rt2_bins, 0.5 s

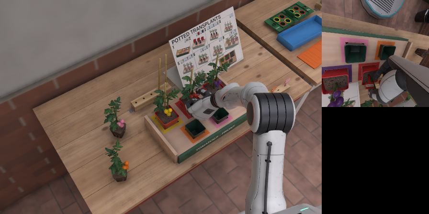R 730 -146 930, 91 -6 -40, -31 54 -78, 15, tips 21 40 177, 21 93 178, 9 60 101, -14 59 89, -31 57 80. Base. Camera -43 339 2119, 54 -22 -82, -37 -93 0

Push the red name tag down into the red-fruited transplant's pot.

0 120 132 127 136 140 125 210 129 123 128 128 133 128 128 129 130 128 127 130 128 128 130 128 128 128
